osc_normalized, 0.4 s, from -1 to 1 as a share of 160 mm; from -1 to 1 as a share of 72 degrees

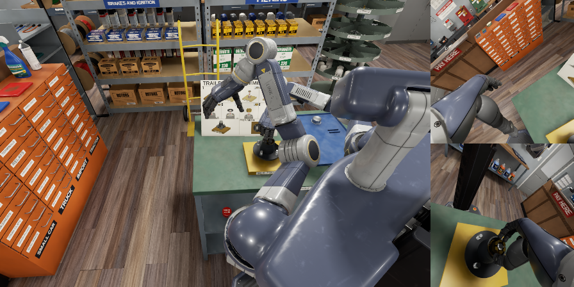R 462 -230 144, 0 1 -100, -55 84 1, 34, tips 15 22 124, 24 71 126, 6 71 125, -10 40 66, -21 39 60. L 485 6 375, 2 -10 -99, -56 -82 8, 96, tips 15 12 123, 21 -106 124, 4 -106 125, -13 -107 122, -28 -104 102. Base. Camera -29 370 813, 61 -39 -69, -55 -84 -2

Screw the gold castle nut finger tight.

[-0.001, -0.004, 0.001, 0.002, 0.001, 0.101, 0.46, 0.001, -0.012, 0.000, 0.001, -0.027, 0.001, 0.000, -0.035, 0.000, 0.000, 0.000, 0.000, 0.000, 0.000, 0.000, -0.003, 0.000, 0.001, 0.000, 0.000, 0.000, -1.00, 0.000, 0.000, 0.000, 0.000, 0.000, 0.000, 0.000, 0.000, 0.000, 0.000, 0.000, 0.000, 0.000, 0.000, 0.000, 0.000, 0.000, 0.000]
